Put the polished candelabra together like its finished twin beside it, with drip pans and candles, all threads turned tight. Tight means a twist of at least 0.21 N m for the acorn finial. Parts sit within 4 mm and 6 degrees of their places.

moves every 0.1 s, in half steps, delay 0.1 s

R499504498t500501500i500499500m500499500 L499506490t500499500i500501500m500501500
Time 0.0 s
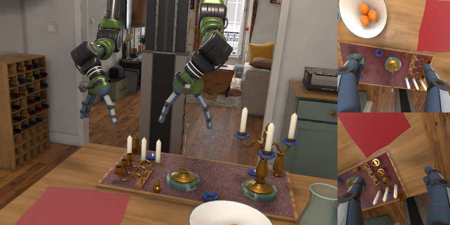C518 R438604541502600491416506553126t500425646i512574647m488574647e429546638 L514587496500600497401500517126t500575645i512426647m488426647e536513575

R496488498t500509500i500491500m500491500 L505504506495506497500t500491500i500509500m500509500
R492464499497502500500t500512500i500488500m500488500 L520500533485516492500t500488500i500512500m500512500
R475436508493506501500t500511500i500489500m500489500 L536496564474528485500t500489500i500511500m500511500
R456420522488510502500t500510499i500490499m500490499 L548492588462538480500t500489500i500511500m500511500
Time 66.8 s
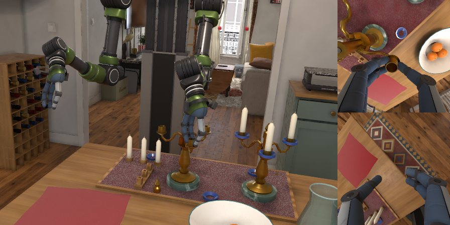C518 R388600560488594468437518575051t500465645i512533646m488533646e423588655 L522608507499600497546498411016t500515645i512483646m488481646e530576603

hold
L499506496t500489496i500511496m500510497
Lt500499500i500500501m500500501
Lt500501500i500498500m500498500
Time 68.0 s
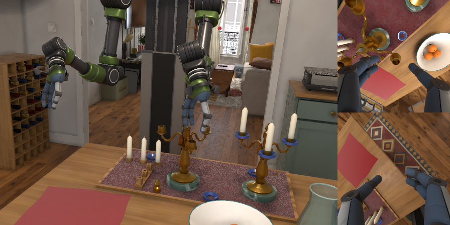C518 R387600560488594468437517575051t500465645i512533646m488533646e423588655 L524593515498600497549498413070t500544645i512457647m488456647e531577604

L542492624503488500500
L545506633504488499500
L547514633504486499500
L555524629504484499500
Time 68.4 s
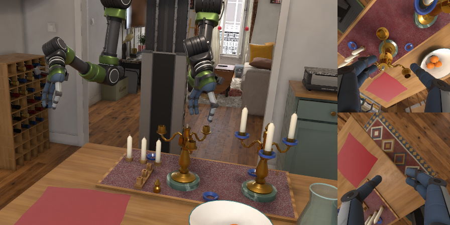C518 R388600560488594468437518575051t500465645i512533646m488533646e423588655 L532592536499600498555499416072t500545645i512456647m488456646e535585620

L567534622504484502500
L578550607504482502500
L589562590504482502500
L598576566504480499500
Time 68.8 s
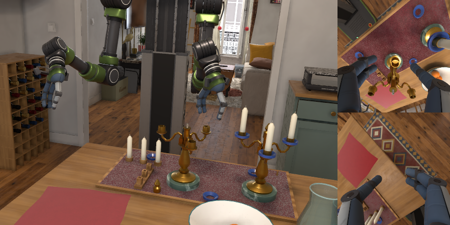C518 R388600560488594468437518575051t500465645i512533646m488533646e423588655 L544599555498600499563501422072t500545645i512456647m488456646e539589639

L603586544504480499500
L606594520503480500500
L608600503502478499500
L607602493502478499500
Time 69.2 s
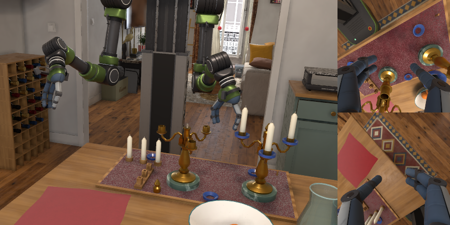C518 R388600560488594468437518575051t500465645i512533646m488533646e423588655 L561613560497600501571502430072t500545645i512456647m488456646e540590648

L606602486502478499500
L606602483502480499500
L605602482502480499500
L598602482502482499500
